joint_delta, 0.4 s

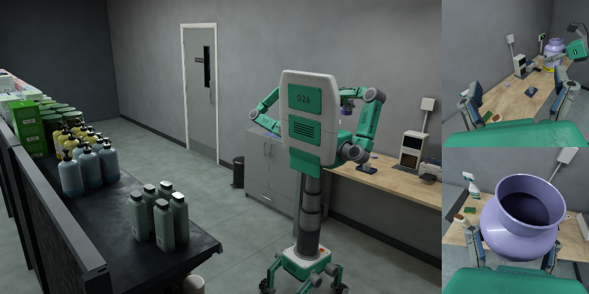R joints 151 -4 76 91 -90 -73 94, 465 114 553, 86 5 -50, 6 -100 0, 84. L joints 143 88 91 116 122 54 5, 393 391 646, 75 -65 -14, -64 -76 7, 116. Torso joints 418. Base. Camera -1679 -1292 1109, 54 77 -34, 82 -58 -1

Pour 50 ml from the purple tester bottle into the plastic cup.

R500498502495502498497490 L473500528498500502499500 T488 B500500500
